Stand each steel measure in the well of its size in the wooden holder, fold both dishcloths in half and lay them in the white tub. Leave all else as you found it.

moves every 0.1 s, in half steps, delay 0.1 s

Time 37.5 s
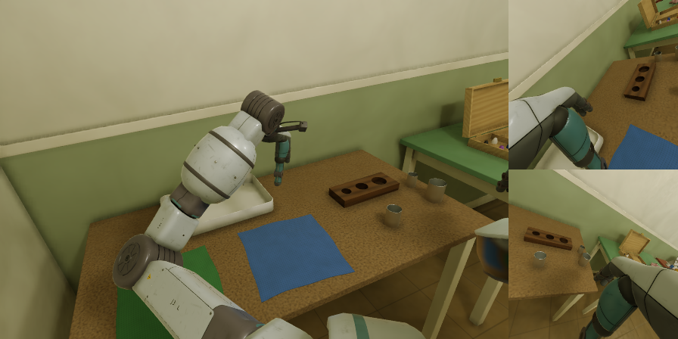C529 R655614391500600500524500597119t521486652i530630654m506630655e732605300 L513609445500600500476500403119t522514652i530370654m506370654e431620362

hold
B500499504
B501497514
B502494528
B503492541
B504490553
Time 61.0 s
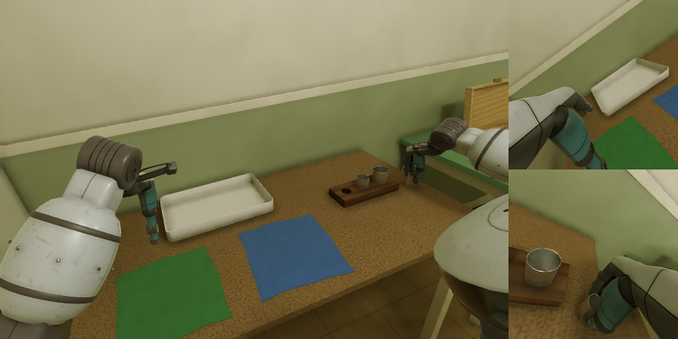C529 R647654495500600500501500600032t522529654i529581655m506582654e708615372 L427609391500600500533500406119t522514652i530370654m506370654e404620277

Rm500495500
Rm500495500
Rm500495500
Rt501506499i500495499m500500499
Rt501513498i500491498m500499499
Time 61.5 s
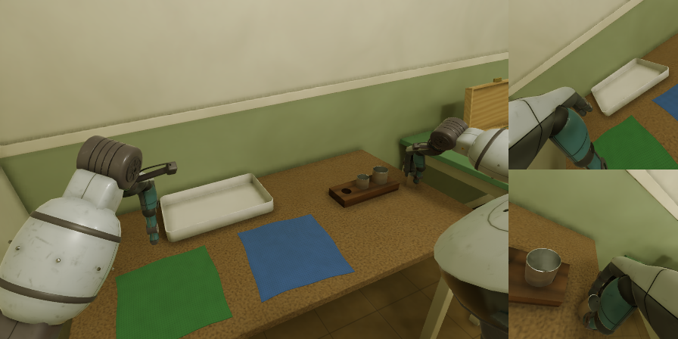C529 R647654495500600500501500600030t521527654i529579655m506576655e708615372 L427609391500600500533500406119t522514652i530370654m506370654e404620277

Rt501515497i500491497m500498498
hold
Ri500490497m500496498
Rm500496499
R500494500
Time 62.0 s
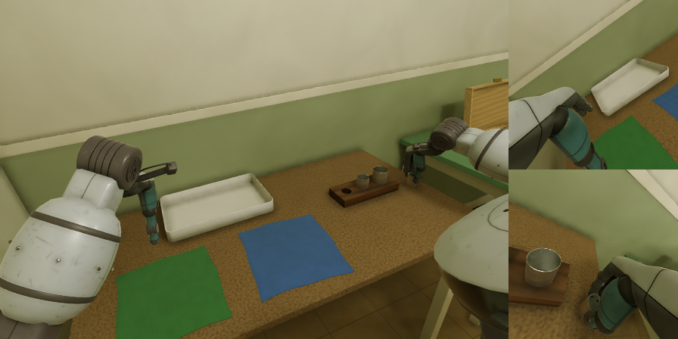C529 R647654495500600500501500600028t521530653i530579655m506577654e708615372 L427609391500600500533500406119t522514652i530370654m506370654e404620277

R498484501
R494460500
R486436497
R472420493500498500500
R454418491500496500500
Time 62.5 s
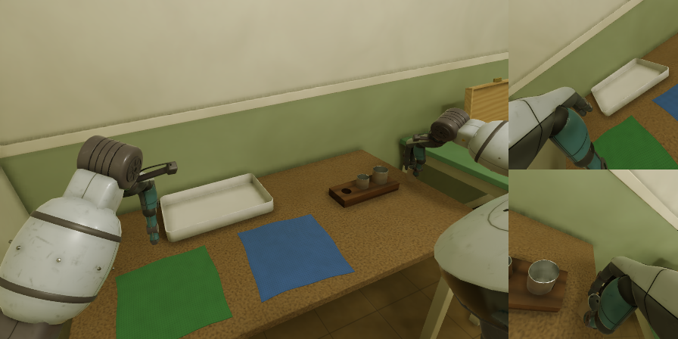C529 R644642494500600500500500600028t521530653i530579655m506576654e706612375 L427609391500600500533500406119t522514652i530370654m506370654e404620277

R436428489500492500500
R422442485498490501500
R413456482498490501500
R406464481500490500500
R403476479500488500500
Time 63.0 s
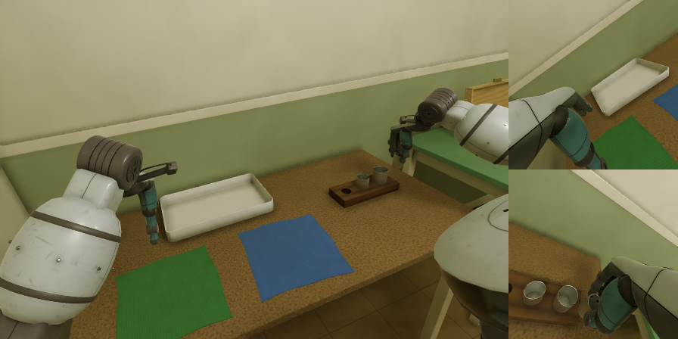C529 R623627490500600500492500600028t521530653i530579655m506576654e697611383 L427609391500600500533500406119t522514652i530370654m506370654e404620277

R403480479500488500500
R404486481500488500500e458492532
R402488482500488500500e453494534
R402496480500490500500e450502533
R403510479498490501500
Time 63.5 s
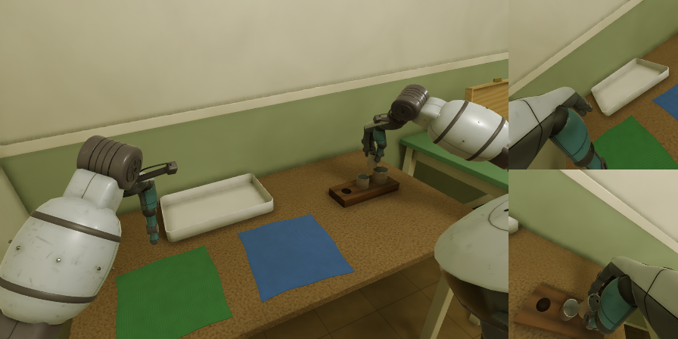C529 R596623485500600500481500598028t521530653i530579655m506576654e685610392 L427609391500600500533500406119t522514652i530370654m506370654e404620277

R413530482500490500500
R424550485500492500500
R447564487501494502500
R468566492
R486554497t502514497i499489497
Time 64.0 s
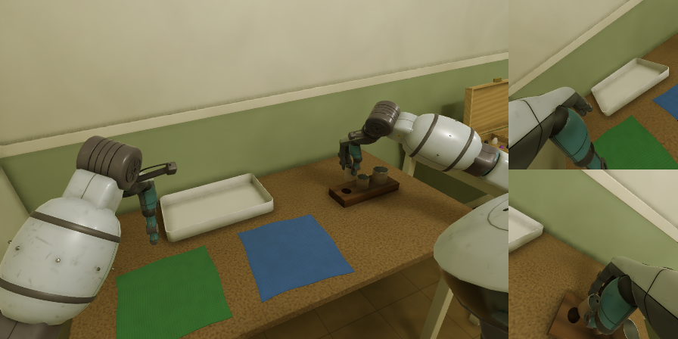C529 R578637482500600500475500597028t521530653i530579655m506576654e677616396 L427609391500600500533500406119t522514652i530370654m506370654e404620277

R496540499t502513498
R500524500
R499512498i500490497
hold
R500500500
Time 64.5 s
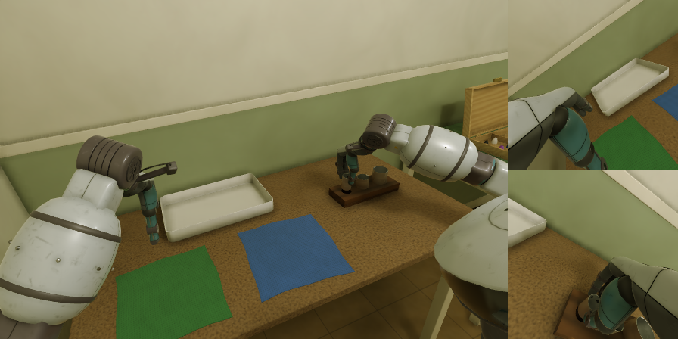C529 R577643482500600500475500597028t521530654i530579655m506576654e678619395 L427609391500600500533500406119t522514652i530370654m506370654e404620277

hold
hold
R500504500497500499500
R502508499
R503508501497500499500
R503510501
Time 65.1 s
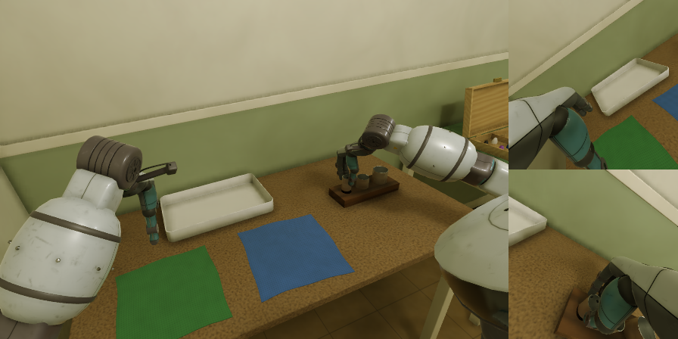C529 R578644482500600499475501597028t521530654i530579655m506576654e678619396 L427609391500600500533500406119t522514652i530370654m506370654e404620277

R500512500
R500518500
R500520500
R500524500
R500520500
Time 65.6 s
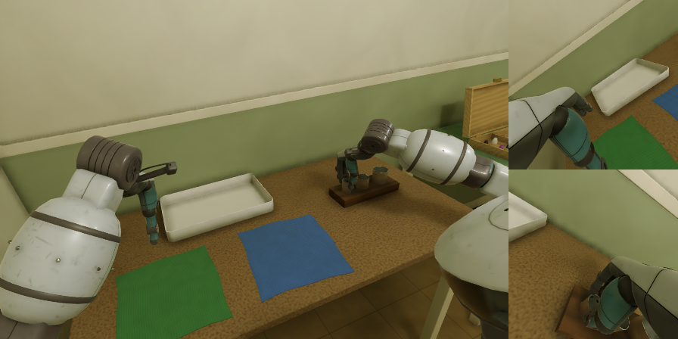C529 R578649482501600499475502597028t521530654i530579655m506576654e678621395 L427609391500600500533500406119t522514652i530370654m506370654e404620277

R500516500
R500508500
R500504500
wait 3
R500502500t501507499i499495499m500499500
Rt501500500i500499500m500499500
Rt500499500i500501500m500501500
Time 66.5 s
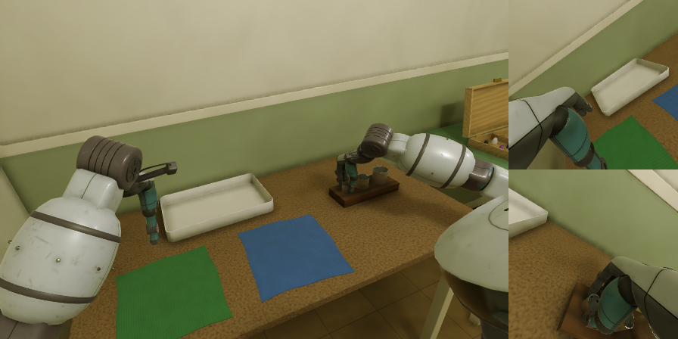C529 R578652482501600499475501597028t521529654i530579655m506576654e678622395 L427609391500600500533500406119t522514652i530370654m506370654e404620277

hold
R500496500t500499500i500501500m500502500
R500490500i500501500
R500474500t500496500i500505500m500505500
R500460500t500494500i500510500m500512500
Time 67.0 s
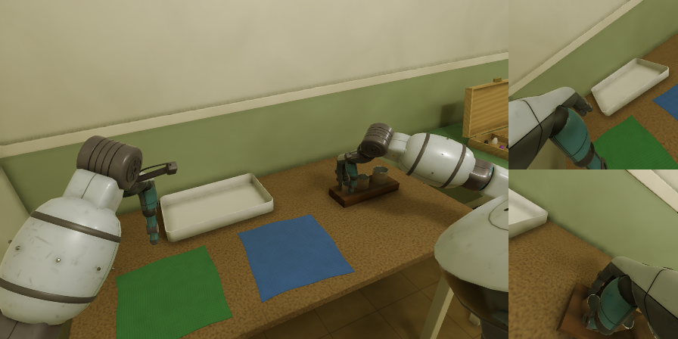C529 R578650482501600499475502597033t521527654i530581655m506578654e678621395 L427609391500600500533500406119t522514652i530370654m506370654e404620277

R500446500t500492499i500511499m500514500
R500444500t500492499i500511499m500514500
R500456500t500491500i500511500m500512500
R500472500t500490500i500511500m500511500
Ri500508500m500508500
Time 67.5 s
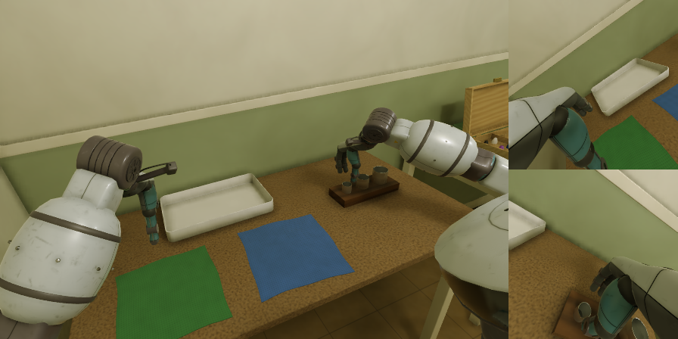C529 R578638482500600499475501597064t521514653i530599655m505599654e676616397 L427609391500600500533500406119t522514652i530370654m506370654e404620277

R500496500
R500500500t501500500
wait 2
Rt500501500 Li499500500m500508500
Li496500500m500539493
Li494500499m501566467
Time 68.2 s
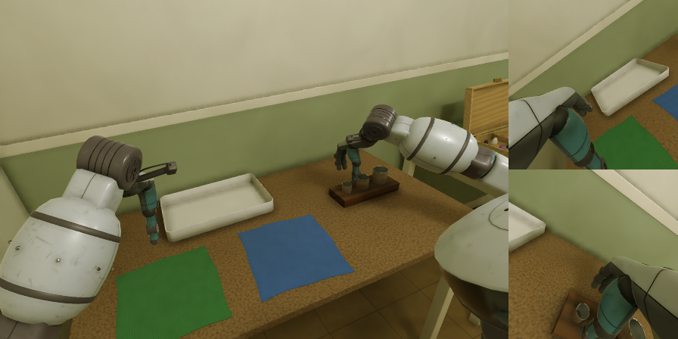C529 R578636482500600499475501597074t522510653i530605654m505605654e676616397 L427609391500600500533500406119t522514652i529370654m506377654e404620277

Li494500499m502559446
Li496500499m504531455
Lm501509477
Lm500503491
Lm500500494
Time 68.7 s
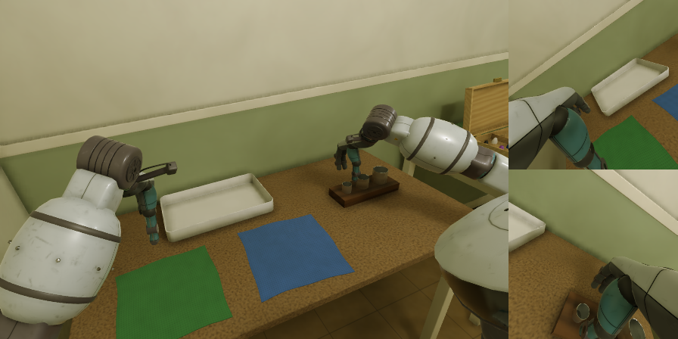C529 R578636482500600499475501597074t522511653i530605654m505605654e676616397 L427609391500600500533500406085t522514652i522371652m508446598e404620277

hold
Rt500499500i499502500m500499500
Rt500494501i498508501m500487497
Rt500486501i495516501m501461475
Rt500480499i493516499m502454453
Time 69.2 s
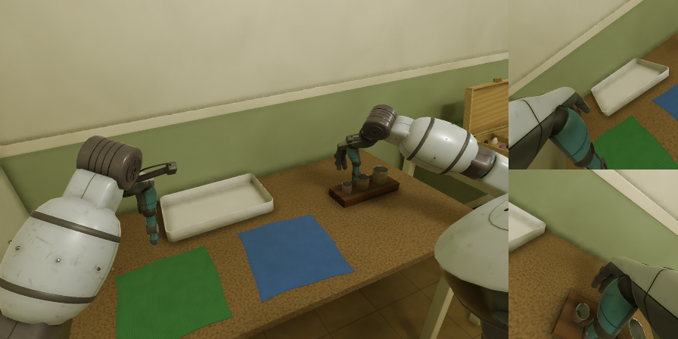C529 R578636482500600499475501597077t521506654i529611655m505595652e676616397 L427609391500600500533500406086t522514652i522371652m508445593e404620277

Rt500483498i494514497m503470449
Rm502489467
Ri499505499m501498488
Rm500499495
hold
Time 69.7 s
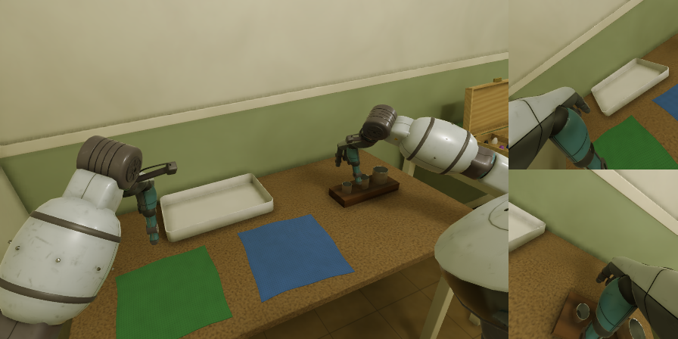C529 R578636482500600499475501597085t522486652i522630653m509554595e676616397 L427609391500600500533500406086t522514652i522371652m508445593e404620277

Rt500502501i500491502 Lt500498500i499510502
R498502494t500505501i500488502 L507504502t500495501i499513502
R491504486t500508501i500490501 L517510505t500492501i500514501
R480508469t500510501i500492500 L536524511t500491501i500511501
R471514453t500511501i500492500 L553538517500502500500t500490500i500506500
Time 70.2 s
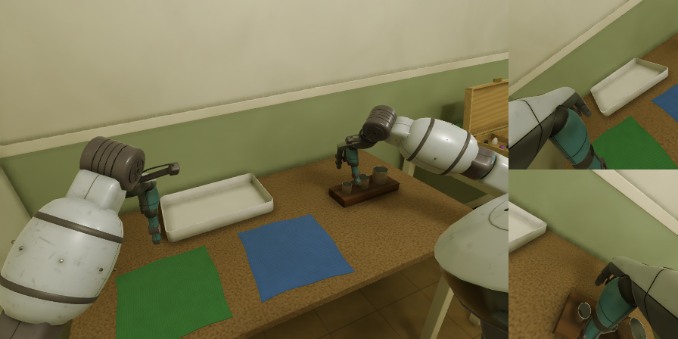C529 R577637480500600499475501597075t522490653i522618655m508554593e676616397 L429610392500600500533500406073t522508653i521384654m508445593e404621277

R461518439i500490500 L569550520t500490500i500506500
R456520431500498500500i500495500 L578554523500502500500t500489500i500505500
R453522428t499502498i499496500 L583556525500504500500t500498500i500502500
R453522428t499505499 L583556525t500491500i501510500m501501498
R455522427t500508500 L583556523500502500500t500499500i500501500m500501500
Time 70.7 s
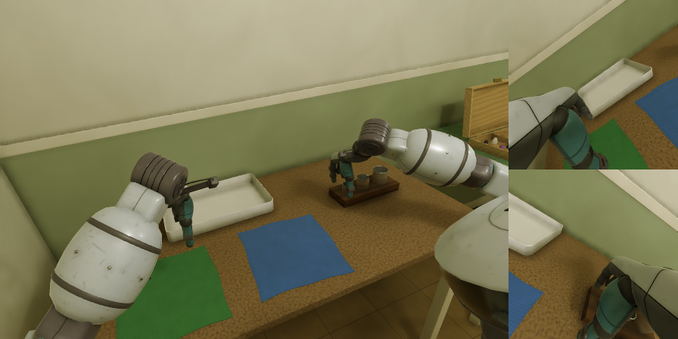C529 R565642462500600499474501597057t521503654i521607655m508554593e675620397 L450624398499600500531500405054t522494653i521394655m508445593e409630288

R453520428t500502500i500495500 L583556523499504498500t500496500e521532541
R453520428500498500500i500499500 L583556525m500500501e521530541
R454520425t500502500 L582554526502502499500
R455522427t500505500i500497500m500500499 L581554524502504499500
R455522429500500500500t500511500i501490500m500500496 L581556524
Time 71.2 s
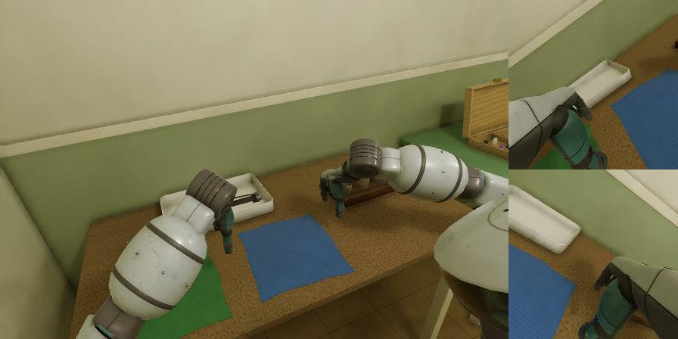C529 R552648442500600500474500596050t521508653i521604655m508554593e668624399 L472640405500600500529500404048t522489653i521395655m508446593e416639300

R454522430t500501500i500502500m500500501 L578558523500502500500
R458526436m500500502 L573558521500502500500
R470532451 L555552517e523528524
R480532469 L533546509
R490524484 L516530503
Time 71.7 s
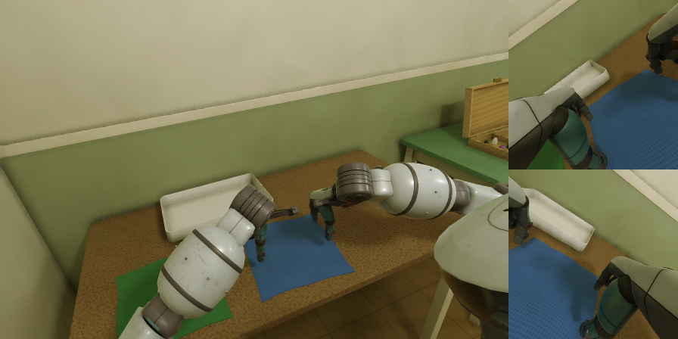C529 R542655426500600500474500597048t521511653i521605655m508554593e660629401 L491655410500600500527500404048t522489653i521395655m509446593e424648308

R496512495 L504516501
R500504500
L500502500
hold
hold
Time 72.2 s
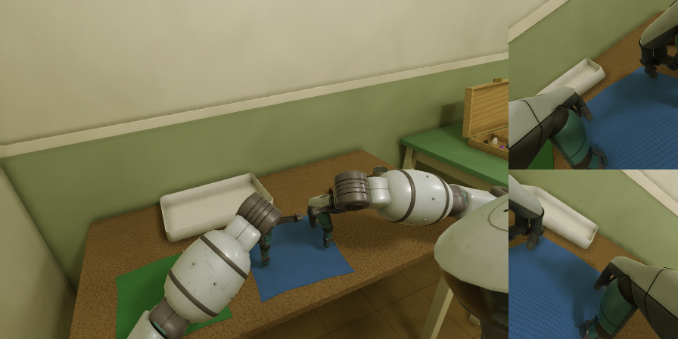C529 R541658425500600500474500596048t521511653i521605655m508554593e660630401 L492658410500600500527500404048t522489653i521395655m509446593e424649308

R504510499501498502500 L500508500
R505518496 L503516501
R503522497 L503520501
R500518500 L500520500
R498514501 L498516501
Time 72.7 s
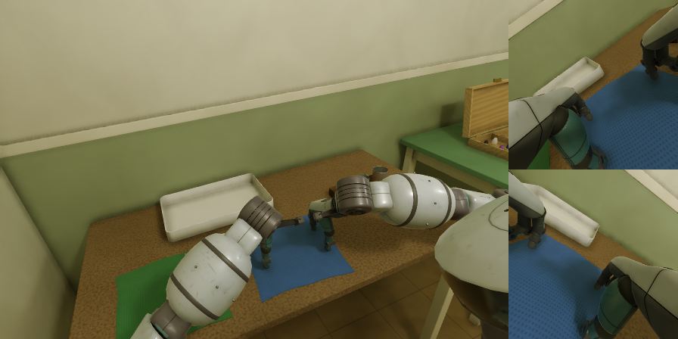C529 R541662424500600500473500596048t521511653i521605655m508554593e662632400 L492662410500600500527500404048t522489653i521395655m509446593e424651307

R498508501 L500508500
R500506500 L500506500
hold
Ri501500500
Lt499500500
Rt500502500i500499500 Lt500498500i500502500
R500508500t500505500i500495500 Lt500494500i500505500
R498510501t500509500i500492500 L501508502t500491500i500509500
Rt500512500i500489500 L499510503t500488500i500512500
